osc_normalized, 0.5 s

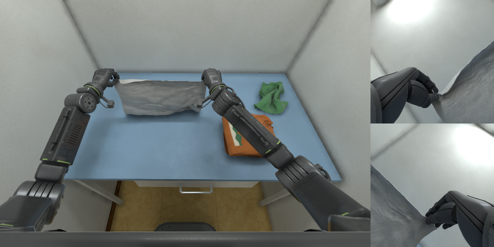R 678 -80 1042, 69 15 -71, 69 14 71, 0, tips 11 34 106, 18 44 106, 2 42 106, -11 38 102, -23 40 91. L 678 290 1042, 69 -14 -71, -69 14 -71, 0, tips 13 -35 103, 18 -47 105, 4 -47 105, -11 -42 102, -23 -44 92. Base. Head 0 54. Camera 127 1 1498, 58 0 -82, 0 -100 0

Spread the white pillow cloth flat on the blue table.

[-0.270, -0.001, -0.258, 0.000, 0.000, 0.000, 1.00, 0.000, 0.000, 0.000, 0.000, 0.000, 0.000, 0.000, 0.000, 0.000, 0.000, 0.000, 0.000, 0.000, 0.000, 0.000, -0.266, 0.001, -0.265, 0.000, 0.000, 0.000, 1.00, 0.000, 0.000, 0.000, 0.000, 0.000, 0.000, 0.000, 0.000, 0.000, 0.000, 0.000, 0.000, 0.000, 0.000, 0.000, 0.000, 0.000, 0.000, 0.000, 0.000]
